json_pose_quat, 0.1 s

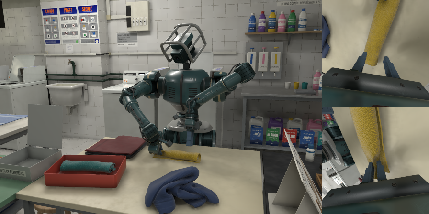R 418 -47 854, -68 2 -74, 74 -1 -68, 10. L 381 100 896, 34 0 -94, -94 0 -34, 49. Base. Camera 1731 385 1397, -93 -30 -22, -30 95 -2
{"right": {"position": [0.418, -0.047, 0.854], "rotation": [0.261, -0.664, -0.654, 0.252], "gripper": 0.010}, "left": {"position": [0.381, 0.100, 0.896], "rotation": [0.123, -0.697, 0.696, -0.124], "gripper": 0.049}, "base": [0.000, 0.000, 0.000]}

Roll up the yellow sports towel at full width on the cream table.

{"right": {"position": [0.422, -0.047, 0.855], "rotation": [0.260, -0.665, -0.654, 0.250], "gripper": 0.025}, "left": {"position": [0.382, 0.100, 0.896], "rotation": [0.122, -0.697, 0.696, -0.124]}}
